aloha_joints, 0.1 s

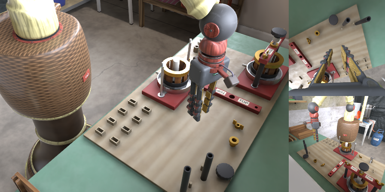R joints 18 31 27 72 0 49 -154, 676 -204 954, 0 0 -100, -68 -73 0, 32. Torso joints 265. Camera 663 -780 1530, -19 70 -69, 96 26 0
[0.307, 0.547, 0.467, 1.258, 0.000, 0.863, -2.696, 0.24, 0.265]

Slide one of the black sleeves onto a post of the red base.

[0.364, 0.650, 0.423, 1.148, 0.001, 0.914, -2.753, 0.24, 0.265]
